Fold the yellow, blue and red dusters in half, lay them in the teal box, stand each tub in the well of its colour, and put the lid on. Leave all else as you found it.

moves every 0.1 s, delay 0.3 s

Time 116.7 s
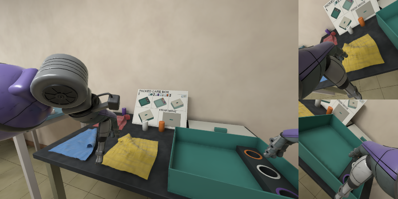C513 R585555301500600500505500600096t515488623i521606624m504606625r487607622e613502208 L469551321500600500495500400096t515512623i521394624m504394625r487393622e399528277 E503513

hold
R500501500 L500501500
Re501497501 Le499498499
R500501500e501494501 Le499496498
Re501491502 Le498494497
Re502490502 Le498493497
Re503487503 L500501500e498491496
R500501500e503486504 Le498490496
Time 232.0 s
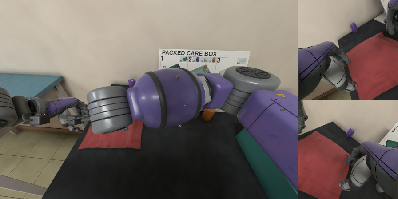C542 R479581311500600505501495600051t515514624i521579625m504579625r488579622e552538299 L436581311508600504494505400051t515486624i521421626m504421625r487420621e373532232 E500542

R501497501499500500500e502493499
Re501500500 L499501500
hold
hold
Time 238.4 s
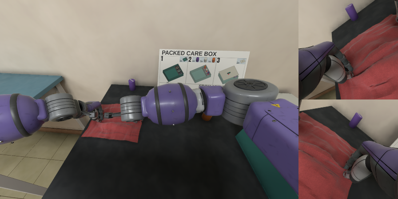C542 R483607330500600501502499600000t515540623i521553624m504553624r488550622e557545298 L439607331500600501498501400000t516461623i520446625m504446625r487450622e382539258 E500542

R500492500 L501492499
R499481498500500499500 L501482497t501485494
R498476497i499491497 L502477496
R497477497499499500500 L502477496499500501500
R498484498m500497499 L502484498
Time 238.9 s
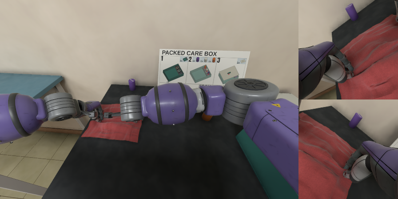C542 R483607330500600501503499600000t515540623i521553624m504552624r488549622e558545298 L439606331500600500498500400000t516460623i522446626m504447624r487451622e382539258 E500542

hold
R500499500
Rr500499500
L500499500
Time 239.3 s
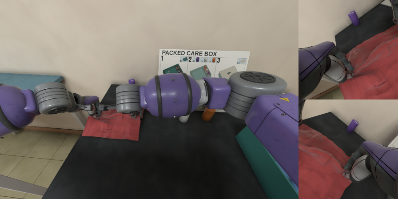C542 R482597329500600500502500600000t515540623i520553625m504552624r488549622e558541298 L439597329499600500498500400000t517460623i522446626m504447624r487451622e381536257 E500542

R500491500e499492501 L500491500
R500479500e499484502 L500479500
R500465500 L500465500
R500454500 L500454500e498482498
R500446500 L500446500
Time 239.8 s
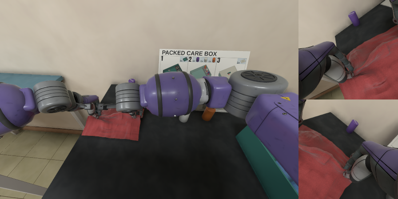C542 R483595329500600500502500600000t515540623i520553625m504551624r488548622e558539298 L439595329499600500498500400000t517460623i522446626m504447624r487451622e381536257 E500542

R500445500 L500445500
R501446501e499470498 L500446500
R503445502e501469497 L503445500500499500500
R516457506500496500500 L518457500500496500500
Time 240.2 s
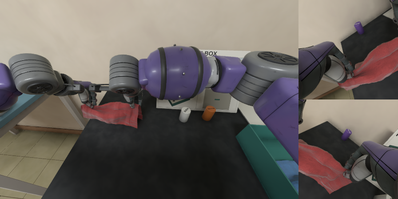C542 R482576329500600500502500600000t515540623i520553625m504551624r488548622e558529299 L439576329499600500498500400000t517460623i522446626m504447624r487451622e381529256 E500542

R533474512500491500500 L537474501500491500500
R546488518500488500500 L550488501500488500500t501485494
R550496520500487500500e551506484 L555496501500487500500m500502499e540484545
R550500519500487500500e549508482 L555499500500487500500i498509496r500501500e545483543
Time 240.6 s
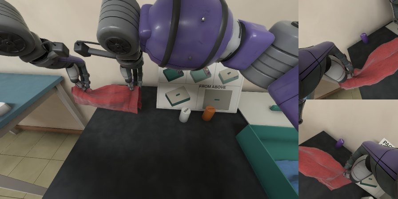C542 R485555330500600500499500600000t515540623i520553625m504551624r488548622e561518298 L442555329500600500500500400000t516460623i522447626m504447624r487451622e384522260 E500542

R543500516500488500500e540508482 L547500500500488500500t502489496
R525500509 L527500500r500498500
Li500510496r500497500
R498500500
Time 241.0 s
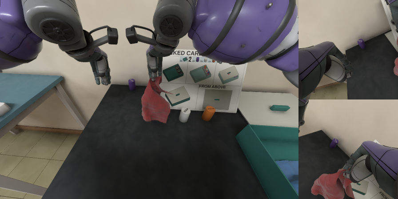C542 R505552338500600500481500598000t515540623i520553625m504551624r488548622e581520291 L464552329500600500519500402000t515456622i521448625m504449623r487451622e399515278 E500542

Lt502492497i500508497m500501500
L501501500500500500500t500501500i500503499m500499501
Lt500504501i500502500
Lm500499501
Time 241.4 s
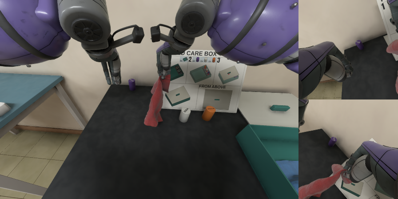C542 R512552340500600500475500597000t515540623i520553625m504551624r488548622e587521288 L471552329500600500525500403000t515455622i521448625m504449623r487449622e406513283 E500542

L499500500
L500500500t501496499i499503499m500501500
Lt502488496i499507496m500503498
Lt502485494i498510495m500504498
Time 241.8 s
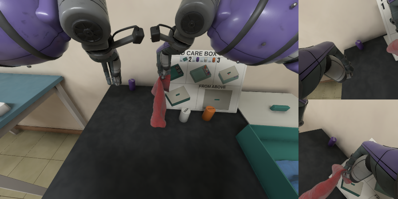C542 R512552340500600500475500597000t515540623i520553625m504551624r488548622e586521288 L471552329500600500525500403000t515459623i522448626m504448624r487449622e406513283 E500542

Lt501494498i499505498m500501500
Lt501502501i500501500m500499501
Lt501503501
hold
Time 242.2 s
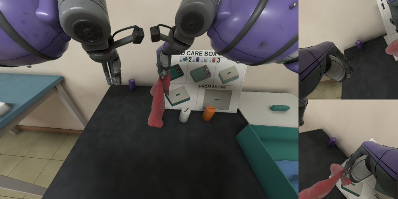C542 R512552340500600500475500597000t515540623i520553625m504551624r488548622e586521288 L471552329500600500525500403000t514456622i521449625m504449624r487449622e406513283 E500542

Lt501500500
Lt501498499i500502499
Lt502491497i499506498m500502499
Lt502487495i499509496m500503498
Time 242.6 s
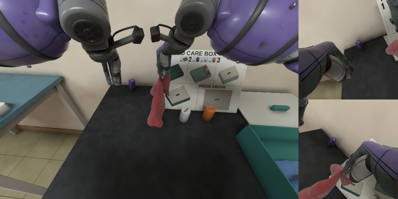C542 R512552340500600500475500597000t515540623i520553625m504551624r488548622e586521288 L471552329500600500525500403000t514459623i521448625m504449625r487449622e406513283 E500542

Lt501497500i499504499m500501500
Lt501502501i500501500m500499501
hold
Lt501500500
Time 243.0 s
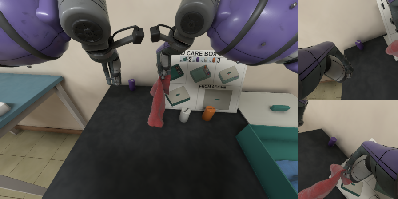C542 R512552340500600500475500597000t515540623i520553625m504551624r488548622e586521288 L471552329500600500525500403000t514457622i521449625m504449624r487449622e406513283 E500542

Lt501499499i500502499
Lt501496498i500504498m500501499
Lt502495498i499505498
Lt501498500i499502499
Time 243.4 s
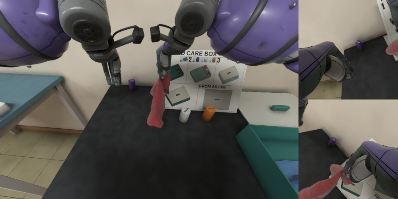C542 R512552340500600500476500597000t515540623i520553625m504551624r488548622e586521288 L471552329500600500525500403000t514459623i521449626m504448625r487449622e406513283 E500542

hold
R498498501500501500500 L496501502500501500500t501501500i500499500m500498500r500498500
R494495502500504500500 L489503507500504500500t501509501i501490502m500489502r500490501
R489493504500507500500 L481505512500507500500t501520502i501477502m500484501r500479501
R485491505500509500500 L475506515500509500500t500522501i500477500m500482500r500477500
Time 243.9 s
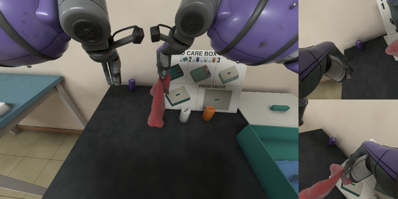C542 R512552340500600500476500597000t515540623i520553625m504551624r488548622e586521288 L471552329500600500525500403000t514459623i521449625m504449624r487449622e406513283 E500542

R484489506500509500500 L473507516500510500500m500486500
R485489506500510500500 L472507517500510500500m500490500
R486490506500509500500 L474507516500509500500
R488491505501508500500 L479506513501507499500
